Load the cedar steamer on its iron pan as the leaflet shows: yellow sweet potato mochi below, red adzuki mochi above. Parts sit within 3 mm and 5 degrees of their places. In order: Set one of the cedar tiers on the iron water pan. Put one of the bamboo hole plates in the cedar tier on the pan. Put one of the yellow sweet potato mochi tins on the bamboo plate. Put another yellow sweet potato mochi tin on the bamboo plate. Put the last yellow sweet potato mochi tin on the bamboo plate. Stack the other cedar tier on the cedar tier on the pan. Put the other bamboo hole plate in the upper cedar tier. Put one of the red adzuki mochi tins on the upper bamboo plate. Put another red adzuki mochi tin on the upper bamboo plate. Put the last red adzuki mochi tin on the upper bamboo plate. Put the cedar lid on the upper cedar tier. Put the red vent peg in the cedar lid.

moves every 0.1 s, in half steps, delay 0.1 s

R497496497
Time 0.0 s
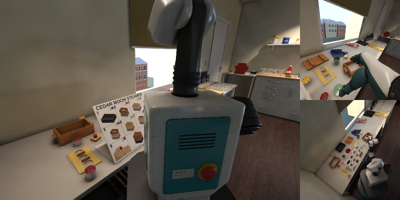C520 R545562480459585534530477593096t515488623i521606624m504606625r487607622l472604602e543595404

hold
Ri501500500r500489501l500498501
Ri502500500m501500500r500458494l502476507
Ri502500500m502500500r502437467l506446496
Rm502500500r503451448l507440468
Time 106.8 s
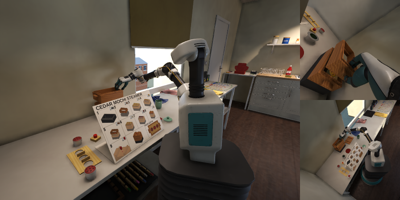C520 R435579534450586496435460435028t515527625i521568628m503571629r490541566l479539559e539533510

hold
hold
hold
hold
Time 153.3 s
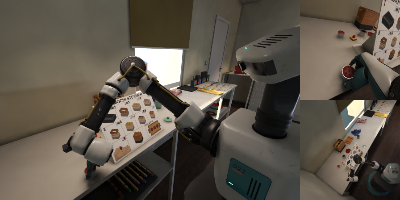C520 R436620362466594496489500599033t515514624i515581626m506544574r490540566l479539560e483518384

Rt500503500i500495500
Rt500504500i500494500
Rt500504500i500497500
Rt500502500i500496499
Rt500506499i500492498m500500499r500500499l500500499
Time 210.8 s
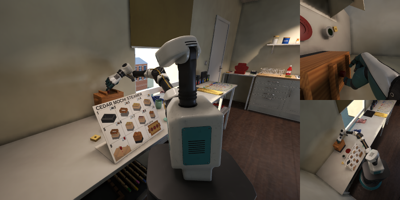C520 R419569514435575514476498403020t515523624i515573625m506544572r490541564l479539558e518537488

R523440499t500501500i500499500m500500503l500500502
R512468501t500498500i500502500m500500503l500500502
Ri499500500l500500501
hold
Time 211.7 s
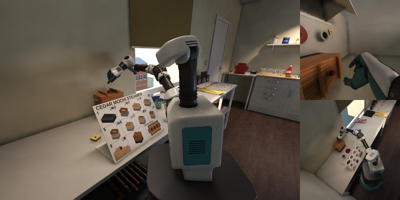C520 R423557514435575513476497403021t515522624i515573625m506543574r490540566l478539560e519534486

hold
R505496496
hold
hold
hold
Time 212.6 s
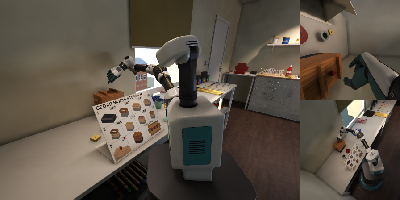C520 R423557514435575513476497403021t515522624i515573625m506543574r490540566l478539560e519534487

hold
hold
hold
hold
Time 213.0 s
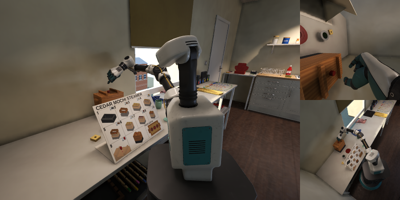C520 R423557514435575513476497403021t515522624i515573625m506543574r490540566l478539560e519534487

done
